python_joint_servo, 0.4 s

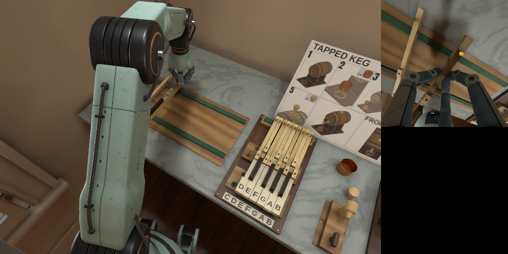R joints 2 32 78 2 60 111, 560 -11 96, 0 2 -100, -39 -92 -2, 6, tips 0 -16 146, 4 7 143, -6 7 143. Torso joints 208. Base. Camera -52 -169 743, 54 12 -84, 17 -98 -2
arm.servo_j([0.028, 0.562, 1.363, 0.026, 1.040, 1.933])
arm.gripper.move(0.006)
arm.move_thumb(0.000, -0.016, 0.146)
arm.move_index(0.004, 0.007, 0.143)
arm.move_middle(-0.006, 0.007, 0.143)
torso.move(0.208)
base.move(0.000, 0.000, 0.000)

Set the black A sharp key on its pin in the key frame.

arm.servo_j([0.202, 0.501, 1.484, 0.067, 1.002, 1.731])
arm.gripper.move(0.015)
arm.move_thumb(0.000, 0.008, 0.132)
arm.move_index(-0.017, -0.009, 0.124)
arm.move_middle(0.016, -0.009, 0.124)
